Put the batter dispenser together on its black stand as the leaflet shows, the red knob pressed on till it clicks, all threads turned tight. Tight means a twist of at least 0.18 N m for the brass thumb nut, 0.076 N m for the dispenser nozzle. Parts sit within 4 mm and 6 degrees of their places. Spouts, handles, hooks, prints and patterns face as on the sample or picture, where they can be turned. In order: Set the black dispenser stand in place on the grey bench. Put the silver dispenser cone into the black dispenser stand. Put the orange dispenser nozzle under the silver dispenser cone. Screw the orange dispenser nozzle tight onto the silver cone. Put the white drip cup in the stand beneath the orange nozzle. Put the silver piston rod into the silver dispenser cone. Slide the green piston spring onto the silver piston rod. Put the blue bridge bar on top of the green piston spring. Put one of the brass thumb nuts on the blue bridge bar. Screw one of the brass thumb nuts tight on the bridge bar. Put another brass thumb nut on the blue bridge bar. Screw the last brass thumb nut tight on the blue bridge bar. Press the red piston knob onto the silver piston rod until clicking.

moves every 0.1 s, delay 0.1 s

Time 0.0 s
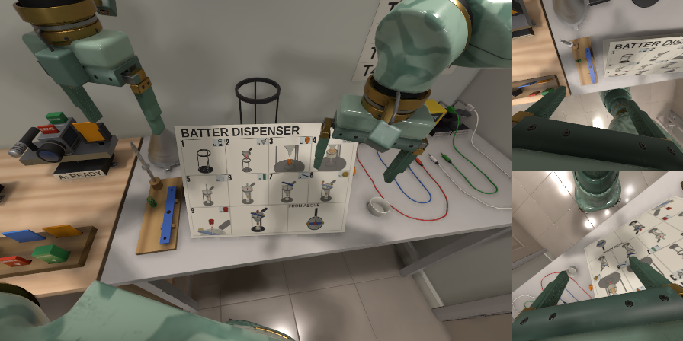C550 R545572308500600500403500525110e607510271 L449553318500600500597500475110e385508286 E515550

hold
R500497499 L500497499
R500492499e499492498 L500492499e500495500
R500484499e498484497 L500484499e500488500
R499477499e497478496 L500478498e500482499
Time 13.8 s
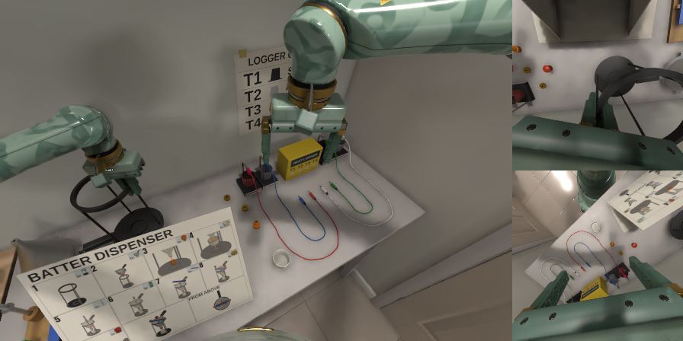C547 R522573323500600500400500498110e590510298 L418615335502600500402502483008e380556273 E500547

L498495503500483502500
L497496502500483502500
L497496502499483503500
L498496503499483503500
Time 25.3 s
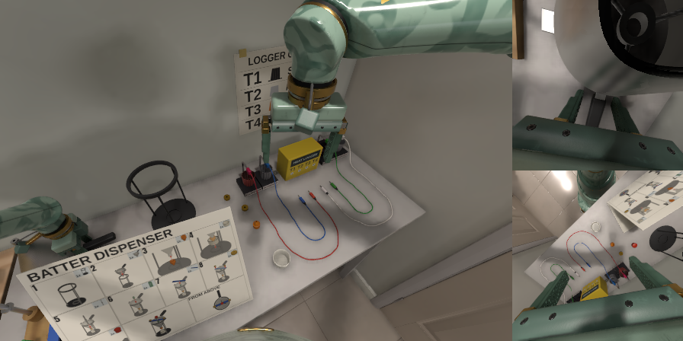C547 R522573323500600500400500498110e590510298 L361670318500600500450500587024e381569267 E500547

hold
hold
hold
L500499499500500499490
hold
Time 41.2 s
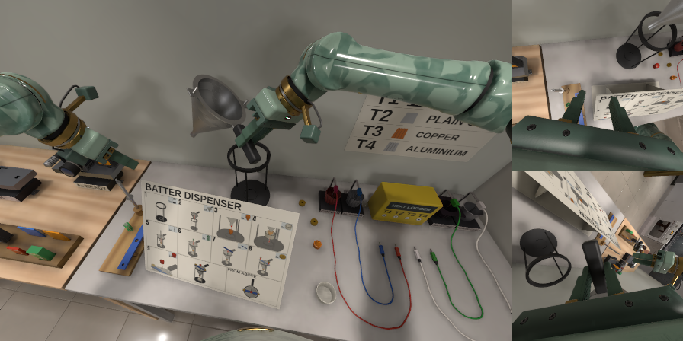C547 R495575337439579503433451444023e592530303 L424588338521590537587500451044e371546259 E500547

R499503507495516486500
R499503507495516486500
R498502506494516486500
R498502505494515486500
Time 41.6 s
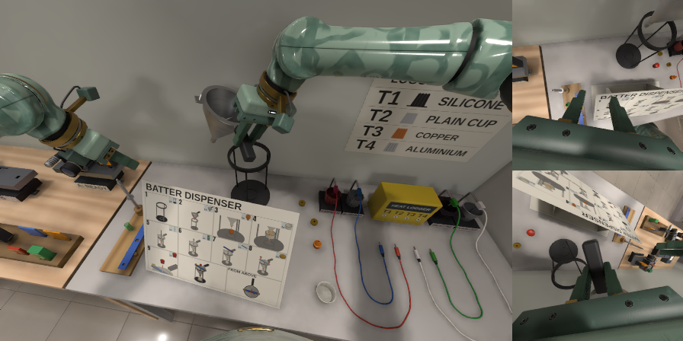C547 R494577340461592507412465468023e579519305 L424589338521590537587500451044e371546259 E500547

R499503505495515487500
R499504504496514487500
R499505504496513488500
R499507504496512489500
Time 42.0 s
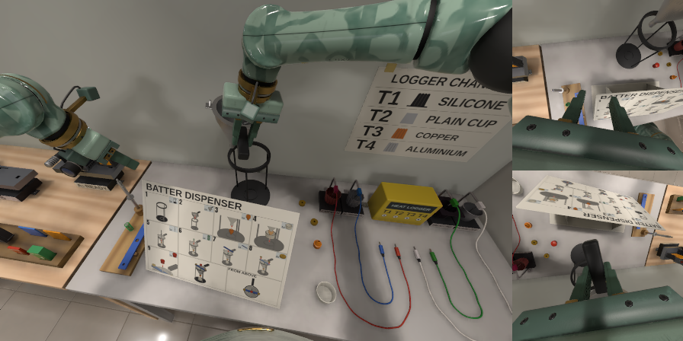C547 R493579342482598505402483492023e565514305 L424589338521590537587500451044e371546259 E500547

R499510503496512490500
R499514502497510491500
R500519502498507494500
R500525501499503496500
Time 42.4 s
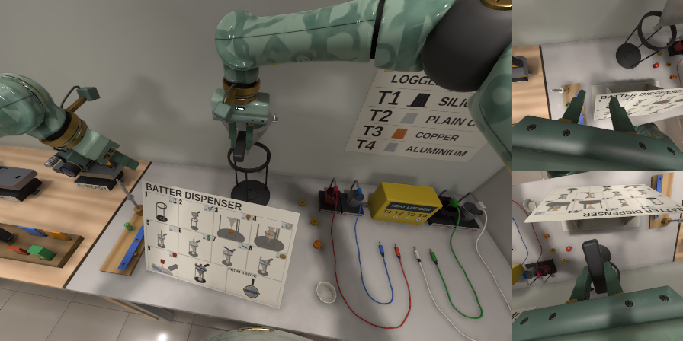C547 R493585344498600500400498509023e554517305 L424589338521590537587500451044e371547259 E500547

R501529501
R500532500501500500500
R500532500e498513502
R501523499e498510502
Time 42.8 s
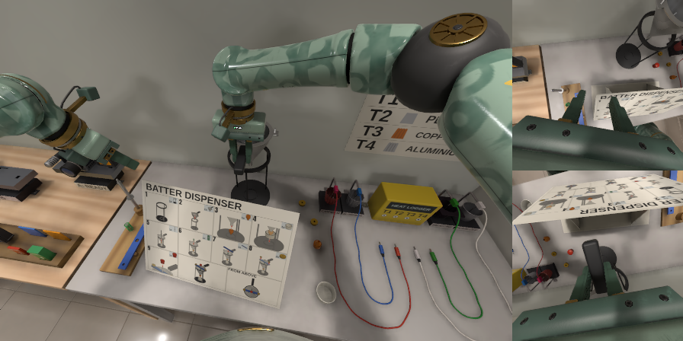C547 R493598344500600499401500511023e552524307 L424589338521590537587500450044e371547259 E500547

hold
R500500499
hold
hold
